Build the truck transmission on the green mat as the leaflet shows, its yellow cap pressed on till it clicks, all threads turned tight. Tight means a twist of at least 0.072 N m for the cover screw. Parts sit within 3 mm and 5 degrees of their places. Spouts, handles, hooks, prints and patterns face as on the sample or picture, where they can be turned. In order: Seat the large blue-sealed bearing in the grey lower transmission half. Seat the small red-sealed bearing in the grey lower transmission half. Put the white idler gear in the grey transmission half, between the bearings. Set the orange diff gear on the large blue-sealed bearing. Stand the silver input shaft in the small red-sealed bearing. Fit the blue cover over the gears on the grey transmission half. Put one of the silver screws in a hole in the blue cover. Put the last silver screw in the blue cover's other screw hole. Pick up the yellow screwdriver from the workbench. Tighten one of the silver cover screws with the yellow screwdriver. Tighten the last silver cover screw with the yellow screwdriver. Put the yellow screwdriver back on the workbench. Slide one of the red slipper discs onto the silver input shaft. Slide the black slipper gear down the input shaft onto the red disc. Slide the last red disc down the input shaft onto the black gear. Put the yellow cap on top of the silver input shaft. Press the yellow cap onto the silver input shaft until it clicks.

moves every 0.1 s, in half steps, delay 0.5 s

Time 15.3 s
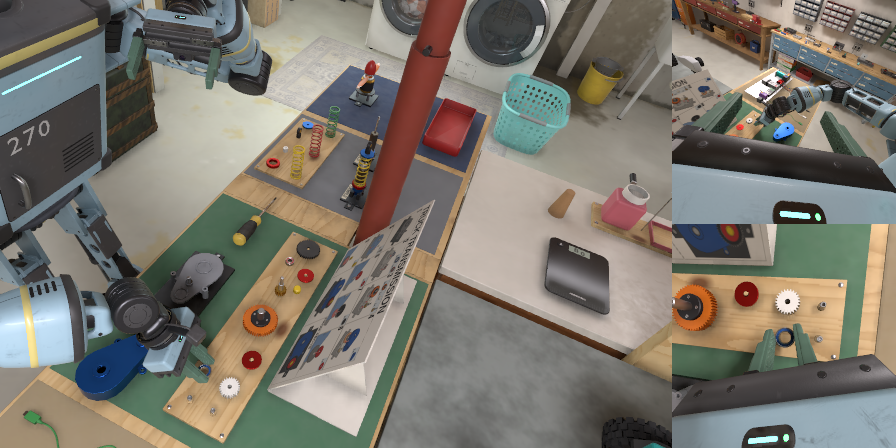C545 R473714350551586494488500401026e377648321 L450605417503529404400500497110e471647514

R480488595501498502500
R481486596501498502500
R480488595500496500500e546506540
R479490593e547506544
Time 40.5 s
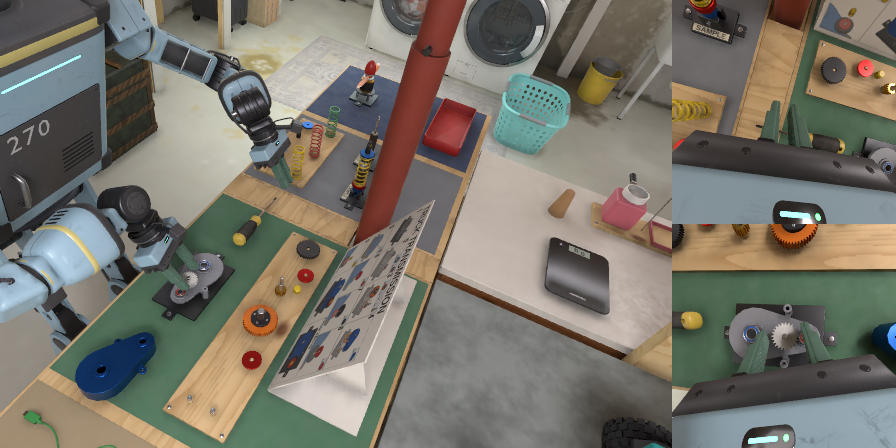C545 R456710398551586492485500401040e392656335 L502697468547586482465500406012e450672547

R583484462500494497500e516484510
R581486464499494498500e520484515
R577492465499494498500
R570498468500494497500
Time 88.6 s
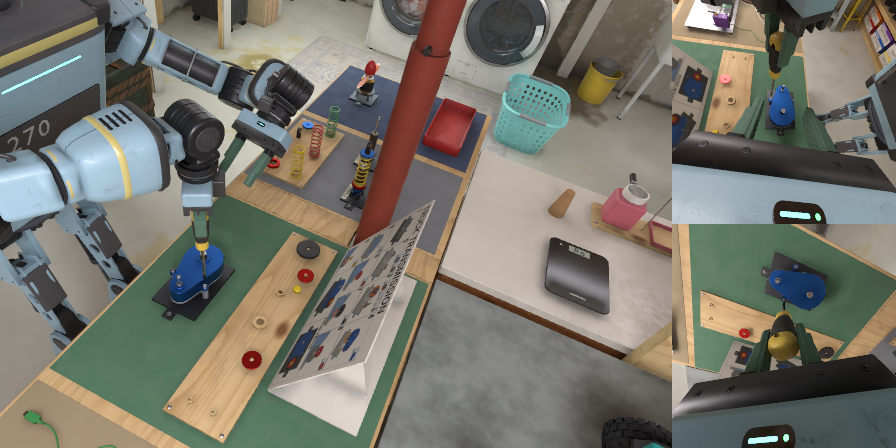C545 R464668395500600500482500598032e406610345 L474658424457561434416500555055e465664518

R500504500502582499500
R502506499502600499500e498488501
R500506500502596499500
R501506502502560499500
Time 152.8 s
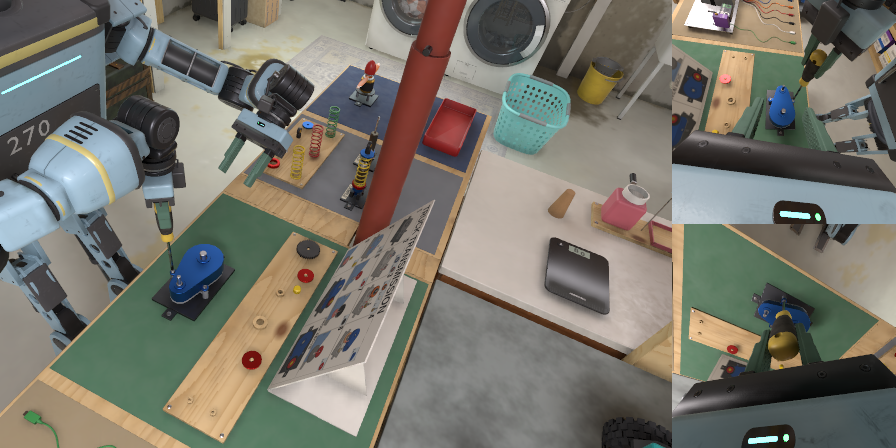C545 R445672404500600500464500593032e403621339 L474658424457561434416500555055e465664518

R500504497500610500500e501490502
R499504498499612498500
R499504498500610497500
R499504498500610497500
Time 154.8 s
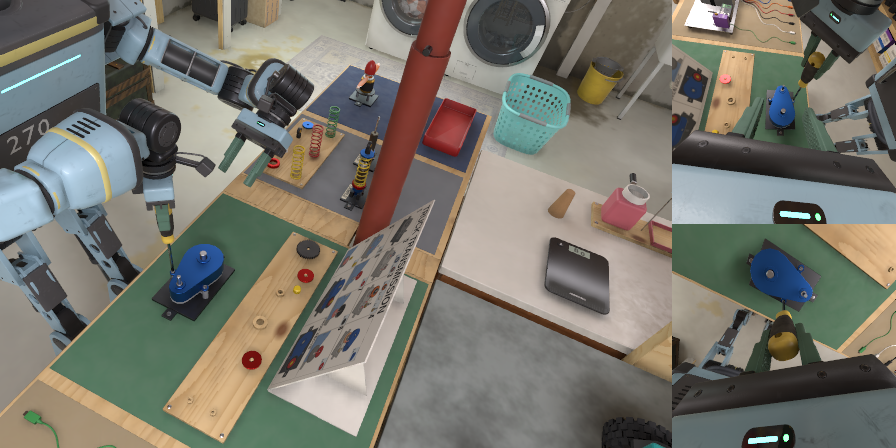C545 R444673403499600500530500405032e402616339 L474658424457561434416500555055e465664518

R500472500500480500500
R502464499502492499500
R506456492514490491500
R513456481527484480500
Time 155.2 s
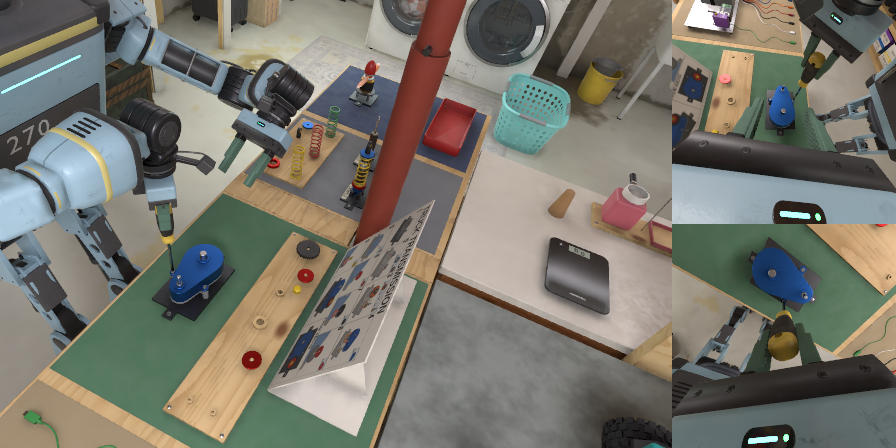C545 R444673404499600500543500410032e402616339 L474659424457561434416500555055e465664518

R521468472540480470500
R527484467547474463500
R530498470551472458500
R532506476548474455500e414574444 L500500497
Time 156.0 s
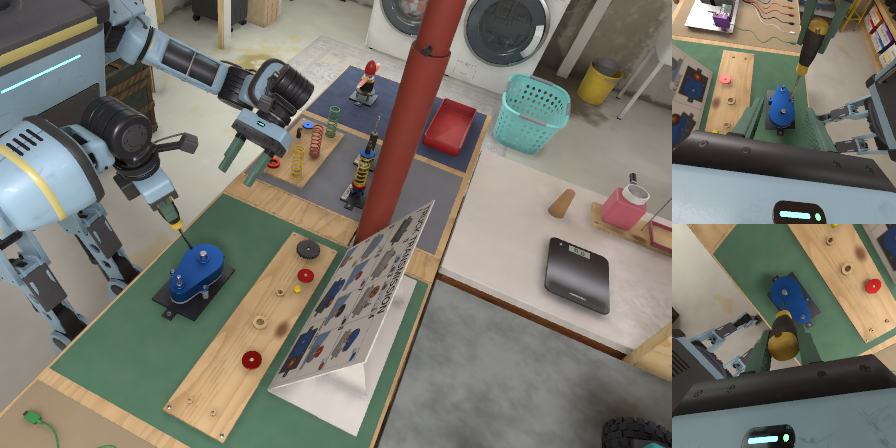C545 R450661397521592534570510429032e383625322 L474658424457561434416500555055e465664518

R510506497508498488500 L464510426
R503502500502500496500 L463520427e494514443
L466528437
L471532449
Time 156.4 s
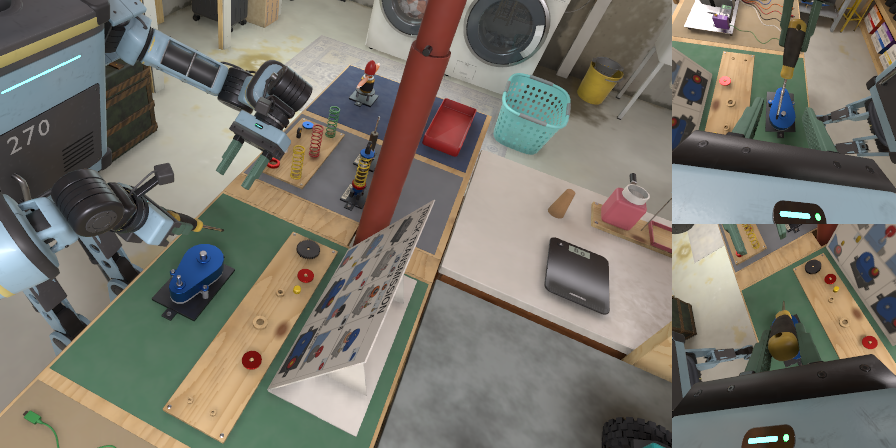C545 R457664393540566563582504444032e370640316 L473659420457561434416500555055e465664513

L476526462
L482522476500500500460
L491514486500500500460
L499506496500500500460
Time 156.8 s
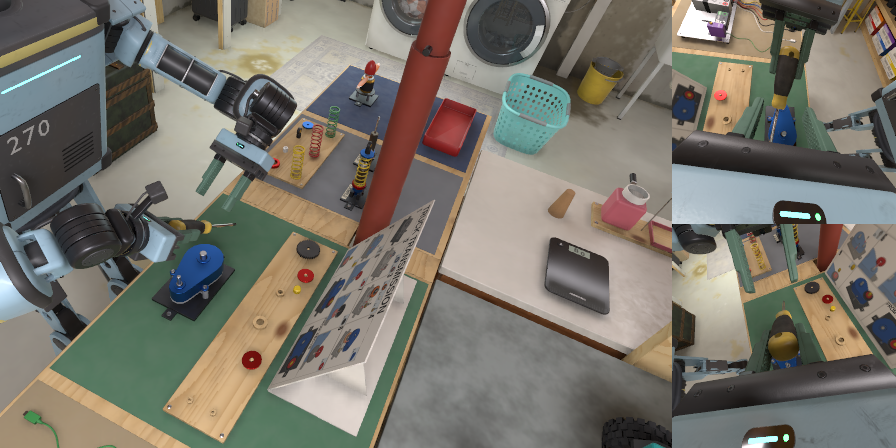C545 R459665392544559568584500445032e369643316 L464662404456561434417500555055e464666501

L500502500500500500460
hold
hold
hold
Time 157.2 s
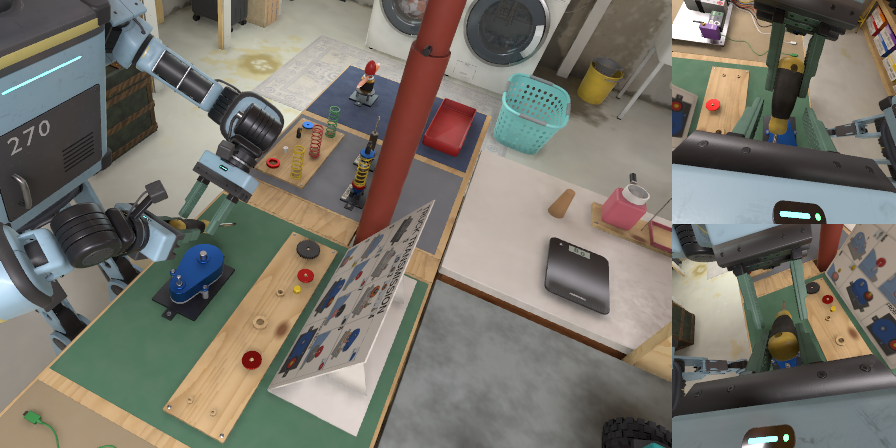C545 R459665392544559568584500445032e369643316 L460667396457562434417500555048e463668497

R502500499
hold
hold
R502500499500500500528
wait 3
R492492491
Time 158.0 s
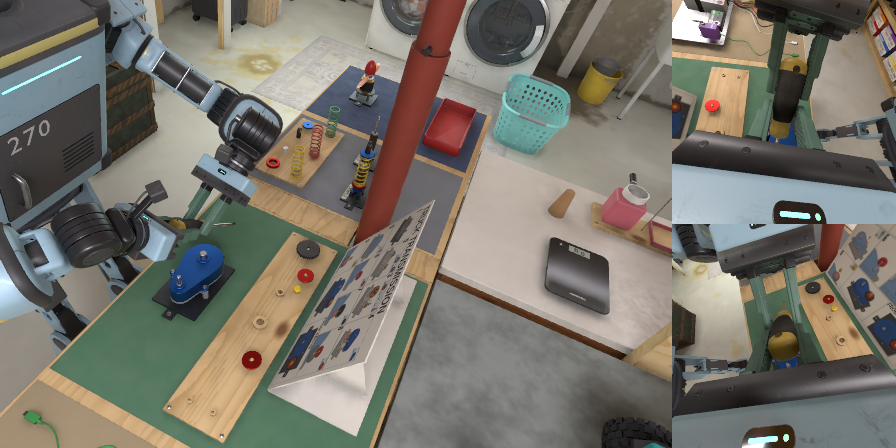C545 R459665392544559568584500445032e369643316 L460668396457562434416500555031e463668497

R480476473
R471464459
R470462455
R474468454498508507500 L502506506502500499500
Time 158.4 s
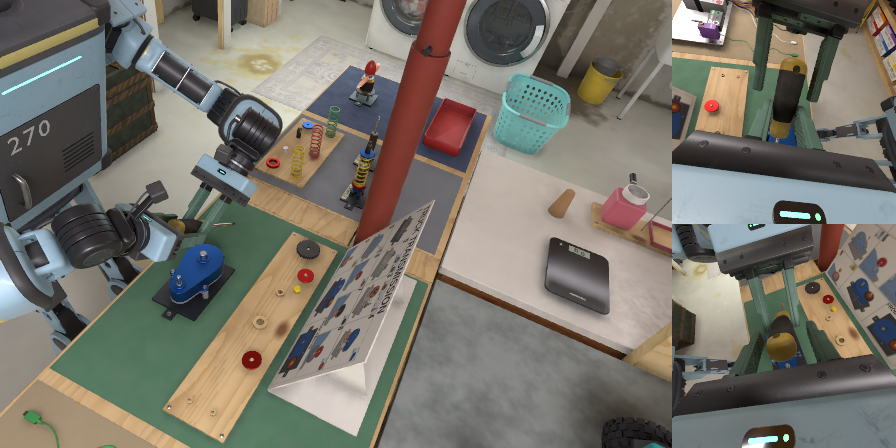C545 R459665392544559568584500446060e369643316 L460668396457562434417500555031e463669497

R482478450494524521500 L508516519506500498500
R490486451490540532500 L515532537509498495500
R499496452485554536500e502450499 L522548555515496493500
R503502453484562537500 L528562571519494492500
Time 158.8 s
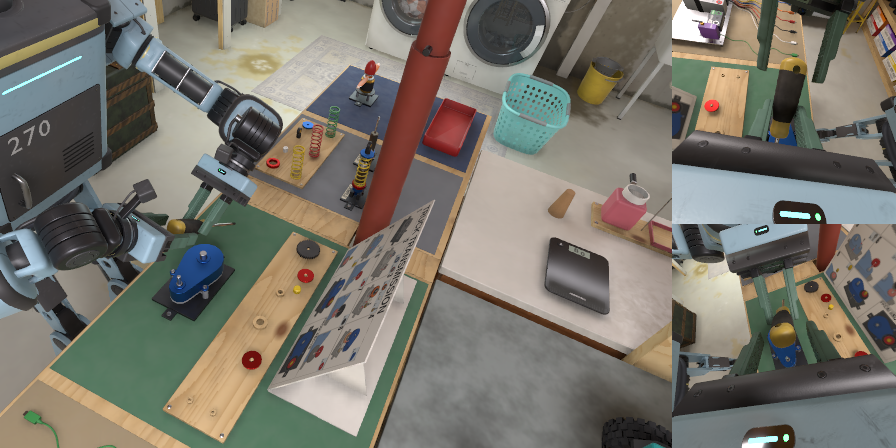C545 R455661387544559568584500445060e364641314 L460668396457561434417500555031e463668497

R503502451484568531500 L531566578519494489500
R503504451485572526500 L532574580522494489500
R502498449486574517500 L531570578522494489500
R502498452485572510500 L532570580521494488500
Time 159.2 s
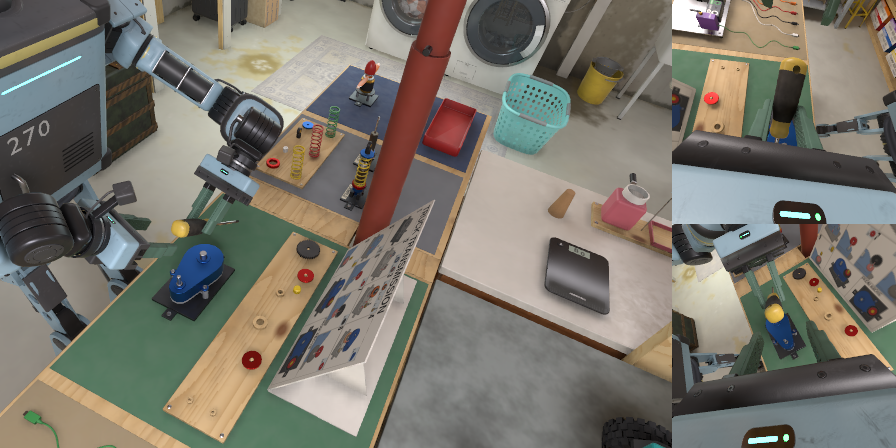C545 R451655375546570554569510428060e359632312 L462673402459566437416499554031e463669504

R501496455485568504500 L532570580521492488500
R501496463489558499500e519480507 L532570580521492488500
R500498474493542498500e512484505 L532568580521492488500
R500498484496524498500 L530568577521492488500
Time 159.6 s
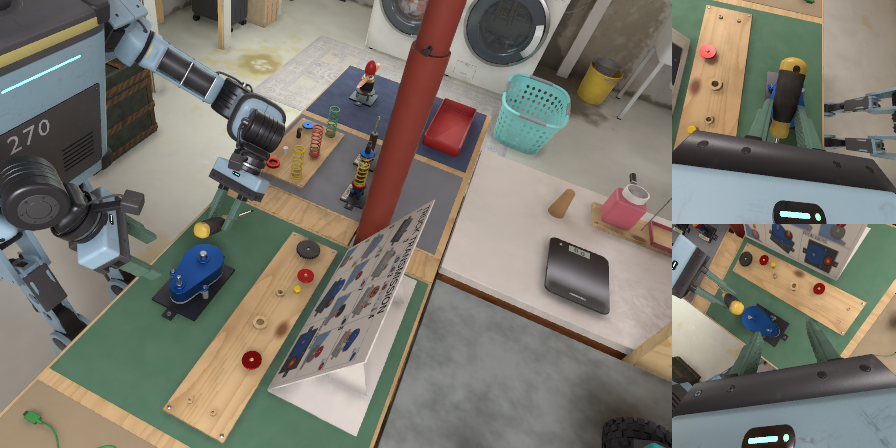C545 R452655364548586520521510403060e362624313 L469688419467578447413498550031e461670518

L528568568518494487500
R500502497500502500500 L520560549514496491500
L509546524
R500500500 L504532507
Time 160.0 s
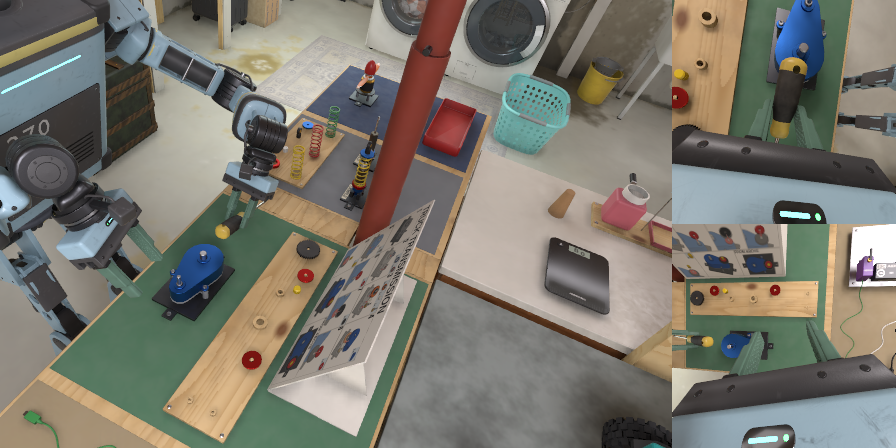C545 R452655356548587491478501402060e366621314 L475702435477587457411498545031e459671527

L501520502e493514498
L500510500
hold
hold
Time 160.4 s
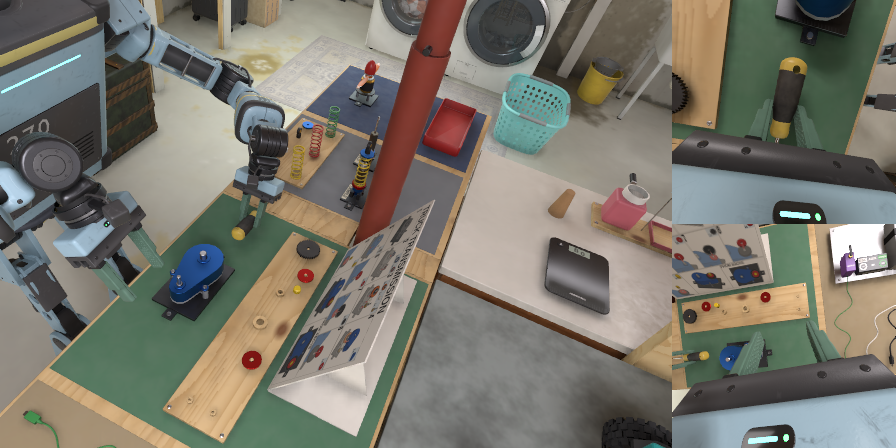C545 R452655354547587484468500405060e367620314 L480717449486594468409500541031e456671536

hold
L499502498500500500519
hold
hold
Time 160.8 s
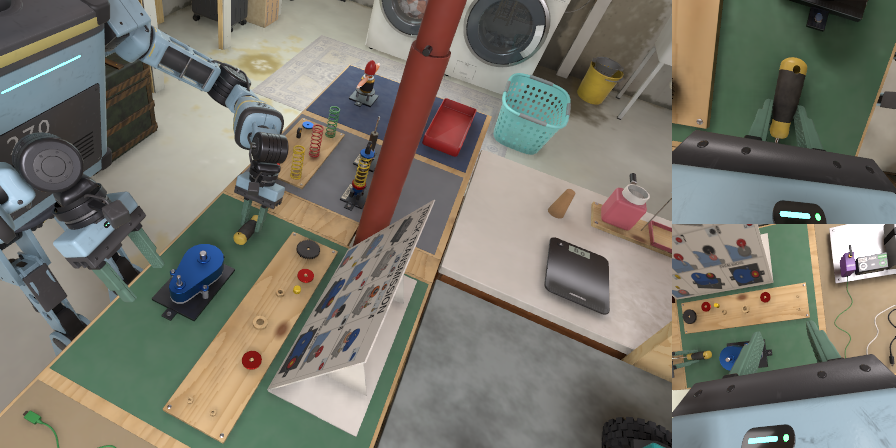C545 R452655354547587484467500405060e367620314 L481721450486594468409500541031e455673536

hold
L500494500
L500472500
L503450497500498500506
L516448484500488500500
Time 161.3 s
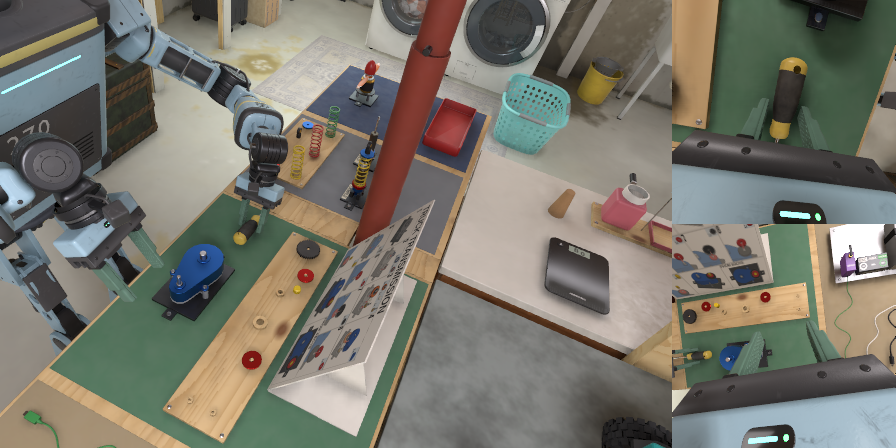C545 R452655354547587484468500405060e367620314 L481722450486594468409500541050e454673536

L530462470499480498500
L542478460497472497500
L548490452496466498500
L550494451495466497500
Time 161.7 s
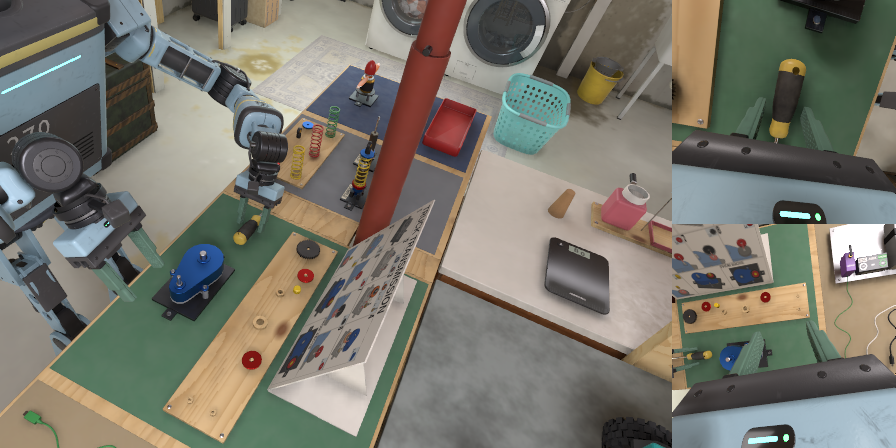C545 R452655354547587484468500405060e367620314 L481717450486594468409500541050e456671536

L550494451495466497500
L550494451493464498500
L552496449490466498500
L553496451489466499500
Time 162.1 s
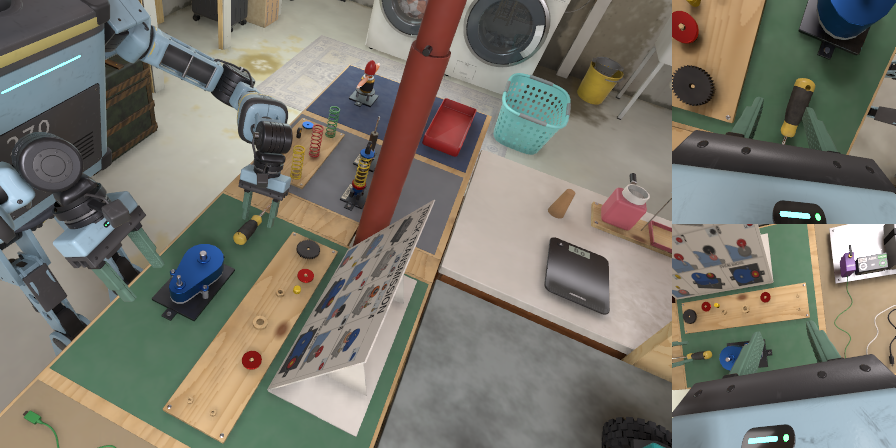C545 R452655354547587484468500405060e367620314 L488710443493594465403502524056e459671529

L550496451489466499500
L550494451489466499500
L550494451489468499500
L547500453487470500500
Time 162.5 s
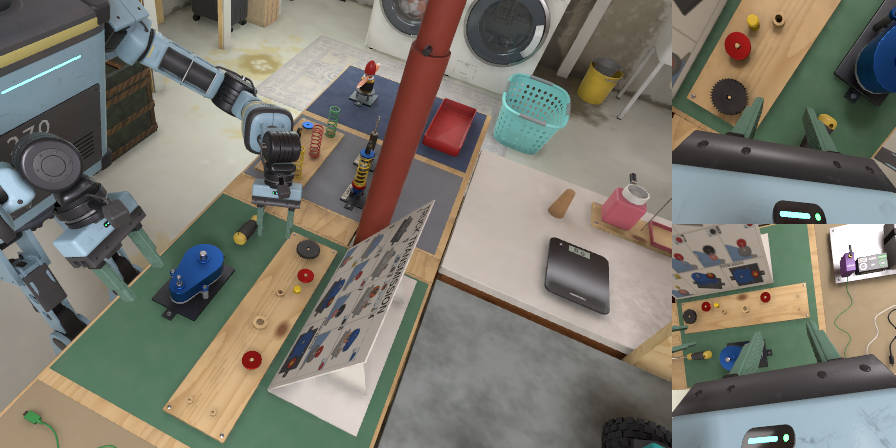C545 R452655354547587484468500405060e367620314 L499709432505592461400504497056e461671519

L542510460487472500500
L526520475492482499500
L511526491
L502520499
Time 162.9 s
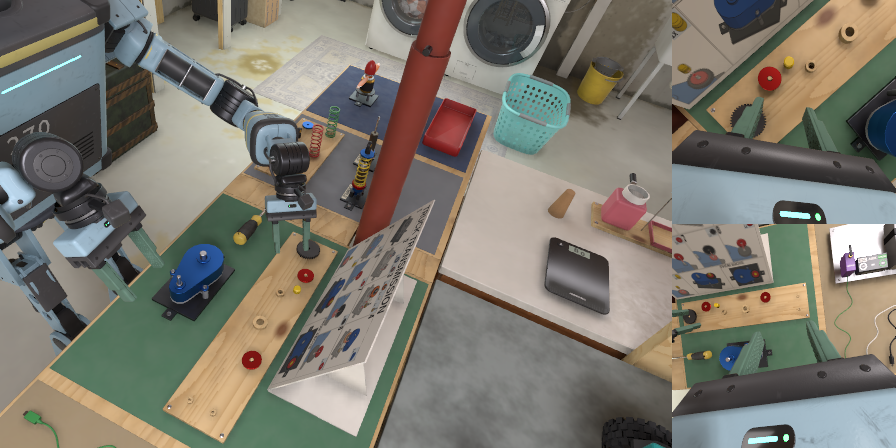C545 R452655354547587484468500405060e367620314 L510708422514589456403503475056e462671511

hold
hold
hold
L500514500
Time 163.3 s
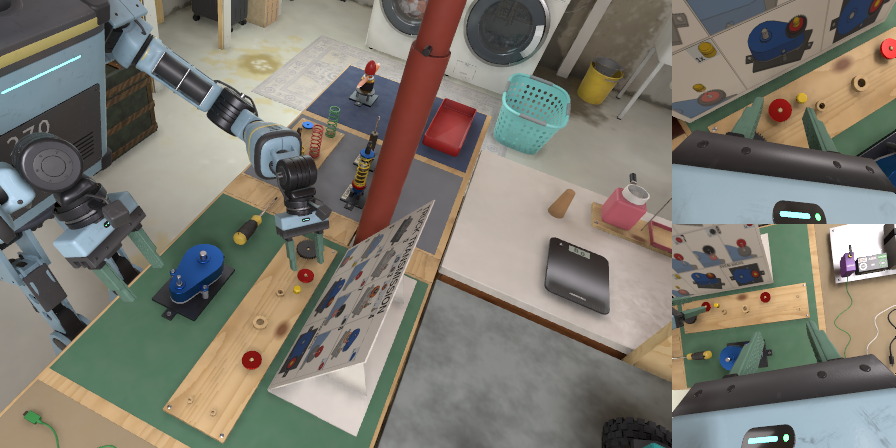C545 R452655353547587484468500405060e367620314 L518711413523585453410500456056e461672501

L500526500
L498530501
L501526502500498500472
L501518502
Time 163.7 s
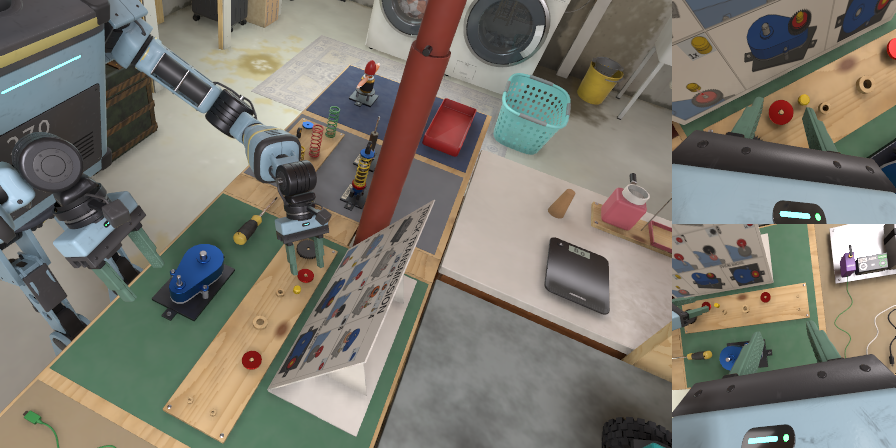C545 R452655354547587484468500405060e367620314 L518713413523585453410500456056e461672501

hold
L499500498
hold
hold
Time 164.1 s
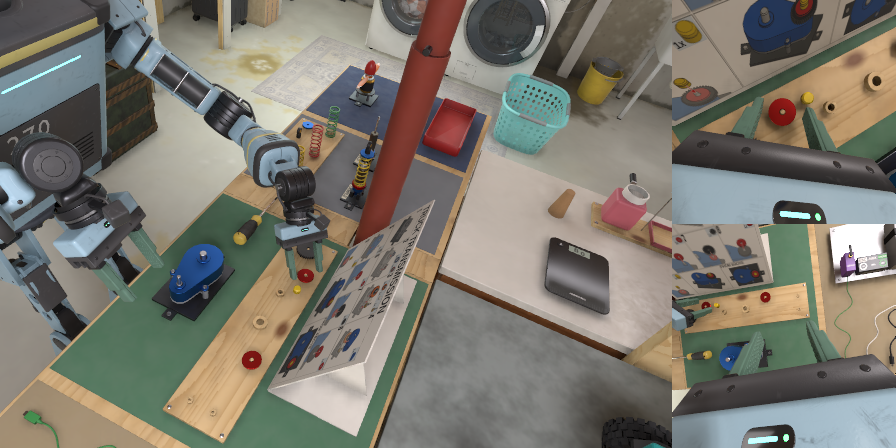C545 R452655354547587484468500405060e367620314 L518719414523585453410500456056e460674501

hold
hold
hold
L500484500
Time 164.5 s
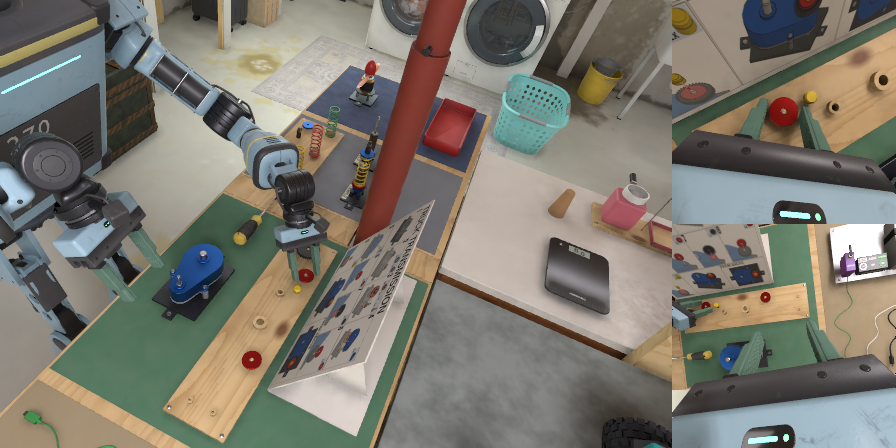C545 R452655354547587484468500405060e367620314 L518720414524585453410500455039e459674501

L496468498
L476456494
L452456486
L428462476e491516508
L413472471
L408476467
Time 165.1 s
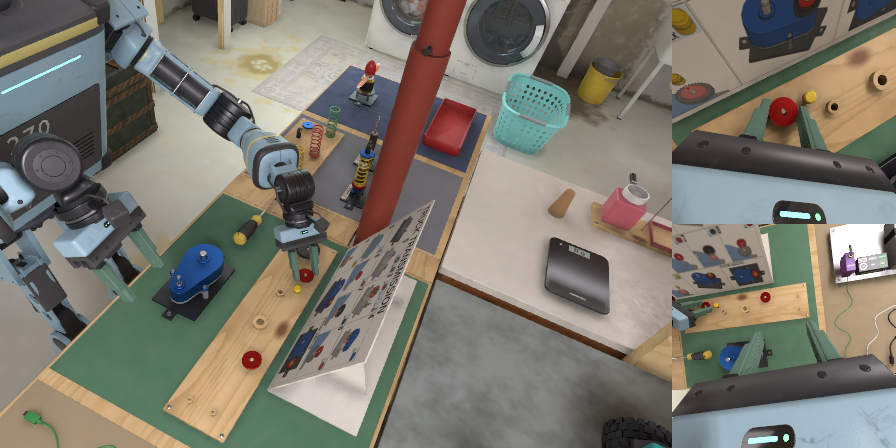C545 R452655354547587484468500405060e367620314 L518717413524585453410500455038e460673501

L408474467
L408474470498502501500
L408476470
L406476469
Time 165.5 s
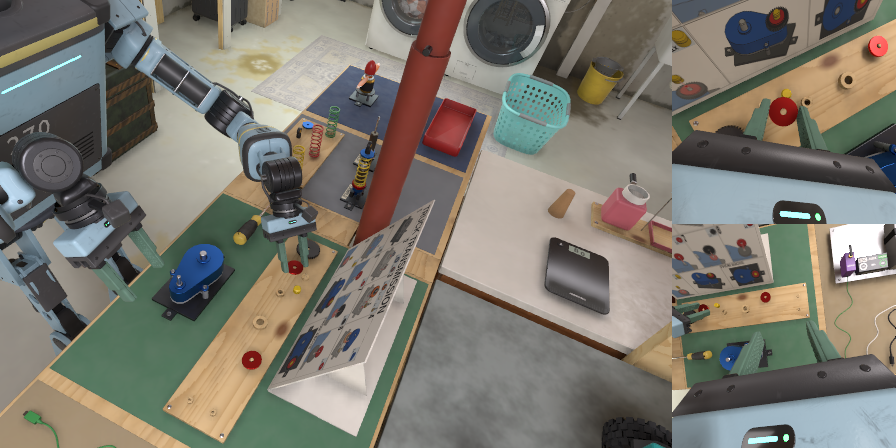C545 R452655354547587484468500405060e367620314 L506708410524585453411500455038e459676503

L406476469
L406476469
L410476470
L415482472
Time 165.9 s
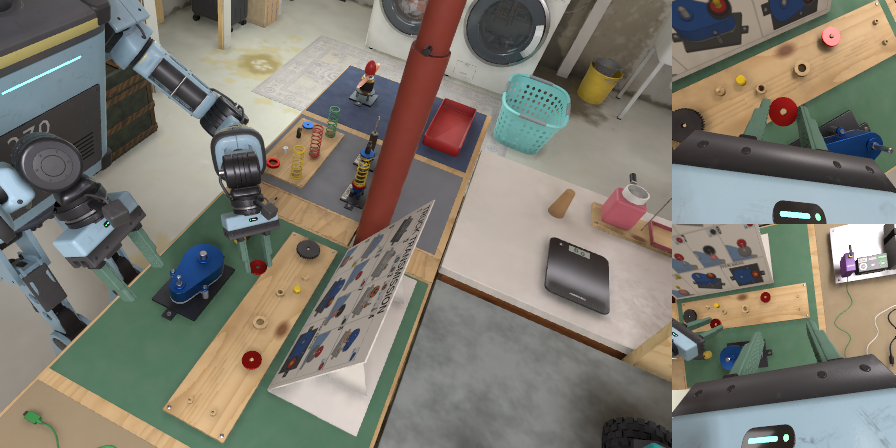C545 R452655354547587484468500405060e367620314 L486703403523585452410500456038e456679500

L424492475e486502462
L452512483e499494483
L481524493e503496500
L498520501
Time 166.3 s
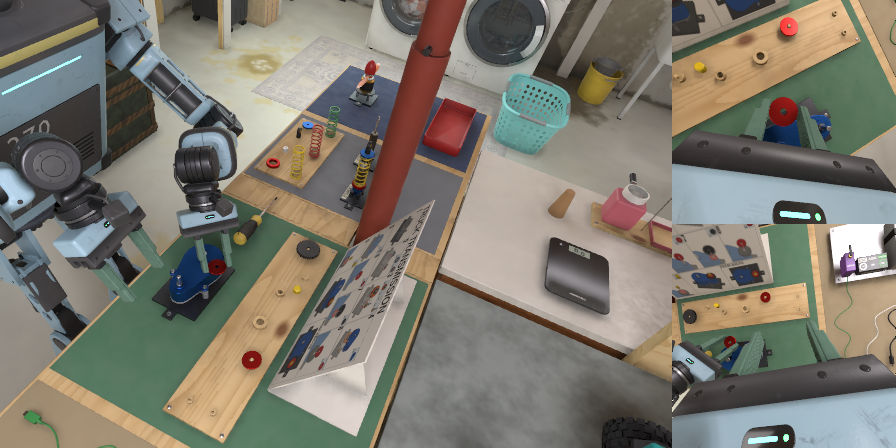C545 R452655354547587484468500405060e367620314 L467698397523585452410500456038e454680494

R500500500 L501508502
hold
hold
hold
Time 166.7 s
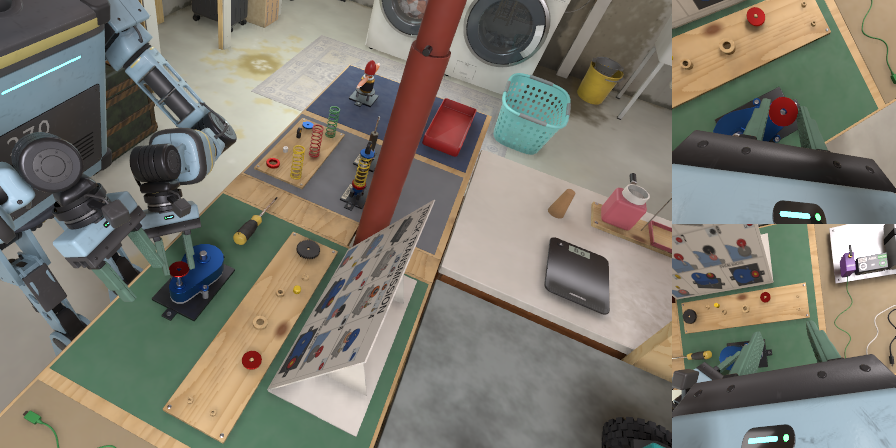C545 R452655353547587484468500405060e367620314 L451697391524585452410500456038e452680487

hold
L503506500
L503510500
L501512502
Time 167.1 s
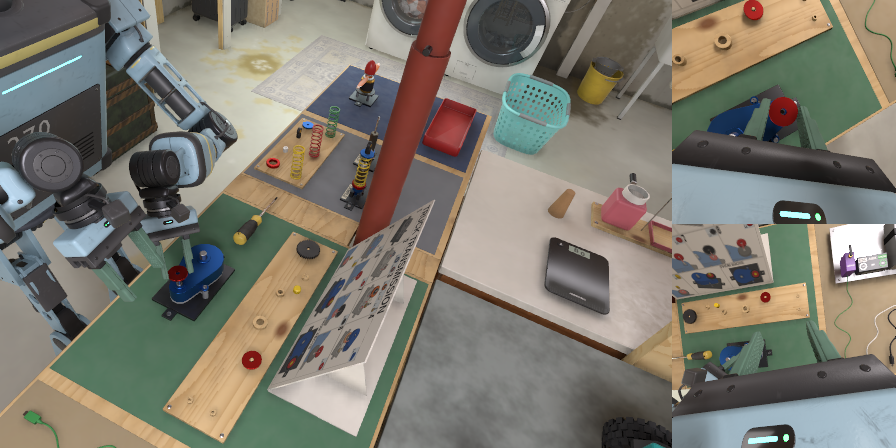C545 R452655354547587484468500405060e367620314 L451699391523585452410500456038e452681488

L500512500
L500514500
L500516500
L500518500
L500518500
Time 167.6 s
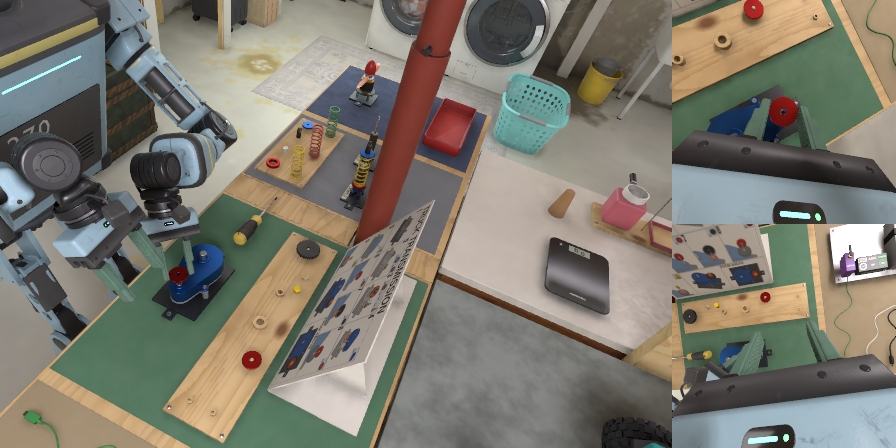C545 R452655353547587484468500405060e367620314 L452700391523585452410500456038e452681488

L500518500
L501516502
hold
L500502500
